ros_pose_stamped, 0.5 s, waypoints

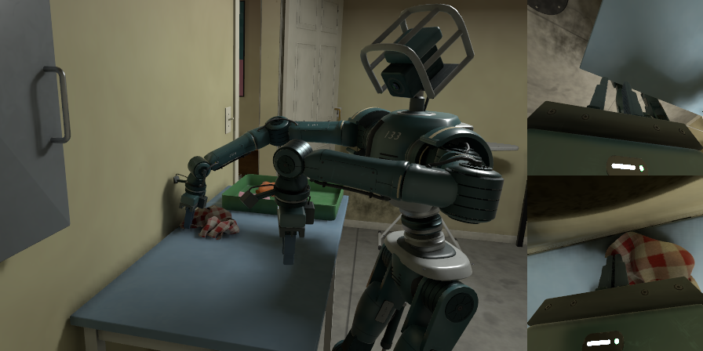R 634 -347 18, 20 -12 -97, -40 -91 3, 2. L 445 292 182, -2 -17 -98, -16 -97 17, 26. Base. Camera 658 1111 561, -18 -95 -25, -98 19 2
right_pose: {position: {x: 0.6336, y: -0.3468, z: 0.0178}, orientation: {x: 0.972, y: -0.204, z: 0.109, w: 0.036}}
right_gripper: {position: 0.0021}
left_pose: {position: {x: 0.4454, y: 0.2919, z: 0.1820}, orientation: {x: 0.993, y: -0.082, z: -0.005, w: 0.087}}
left_gripper: {position: 0.0261}
base: {forward: 0.0000, left: 0.0000, turn_left: 0.000}

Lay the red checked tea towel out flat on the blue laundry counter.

right_pose: {position: {x: 0.6096, y: -0.3347, z: 0.1307}, orientation: {x: 0.973, y: -0.200, z: 0.109, w: 0.037}}
right_gripper: {position: 0.0052}
left_pose: {position: {x: 0.4440, y: 0.2904, z: 0.1844}, orientation: {x: 0.993, y: -0.064, z: -0.005, w: 0.096}}
base: {forward: 0.0000, left: -0.0001, turn_left: 0.000}
